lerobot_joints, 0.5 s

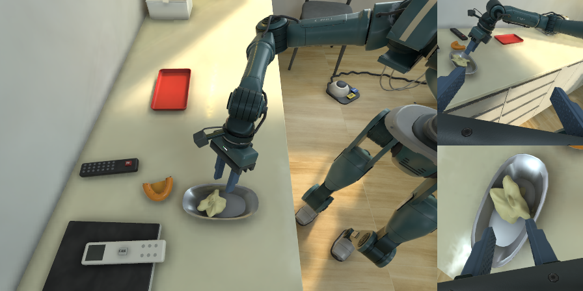R joints 60 61 -59 100 -111 72 43, 540 -309 950, 40 13 -91, -9 -98 -18, 39. L joints 28 37 -9 135 -79 70 -21, 337 66 1149, 10 -96 -25, -100 -10 0, 110. Torso joints 412. Camera 701 -121 1478, -35 -44 -83, -76 65 -3
{"right_j1.pos": 59.5, "right_j2.pos": 60.6, "right_j3.pos": -58.9, "right_j4.pos": 100.0, "right_j5.pos": -110.9, "right_j6.pos": 72.2, "right_j7.pos": 42.5, "right_grip.pos": 36, "left_j1.pos": 27.7, "left_j2.pos": 37.1, "left_j3.pos": -8.8, "left_j4.pos": 135.1, "left_j5.pos": -78.8, "left_j6.pos": 70.0, "left_j7.pos": -20.7, "left_grip.pos": 100, "t1.pos": 411.6}

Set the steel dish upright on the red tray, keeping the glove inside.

{"right_j1.pos": 54.5, "right_j2.pos": 67.8, "right_j3.pos": -57.2, "right_j4.pos": 108.2, "right_j5.pos": -109.5, "right_j6.pos": 67.9, "right_j7.pos": 76.1, "right_grip.pos": 24, "left_j1.pos": 27.9, "left_j2.pos": 37.1, "left_j3.pos": -8.9, "left_j4.pos": 135.0, "left_j5.pos": -78.8, "left_j6.pos": 70.0, "left_j7.pos": -20.5, "left_grip.pos": 100, "t1.pos": 410.8}
